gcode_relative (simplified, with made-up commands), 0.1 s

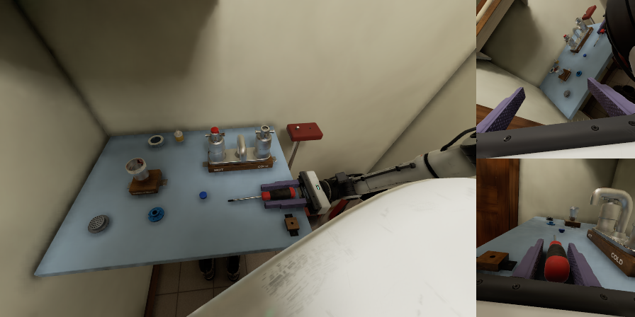R 341 -256 13, 41 91 -1, 91 -41 -1, 50. L 205 315 331, 70 -60 -38, -68 -42 -60, 128. Base. Head -30 48. Camera 139 -40 497, 58 -33 -74, -50 -87 0

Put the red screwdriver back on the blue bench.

T1 G91 G1 X-1.4 Y-3.7 Z2.5 A-3.3 B1.4 C-0.1 S49.6
